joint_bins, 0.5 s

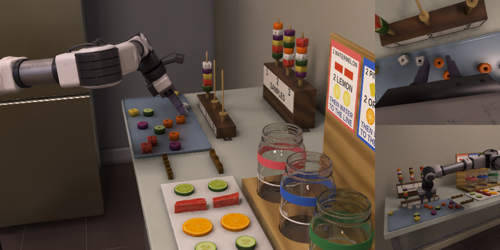R joints 25 100 -95 116 -114 76 83, 720 266 55, 49 12 -86, 23 -97 0, 40. Torso joints 623. Base. Camera 839 -1265 643, -6 92 -39, 100 5 -4

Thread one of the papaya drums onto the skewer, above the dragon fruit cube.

127 122 119 128 118 124 132 94 128 128 128 128
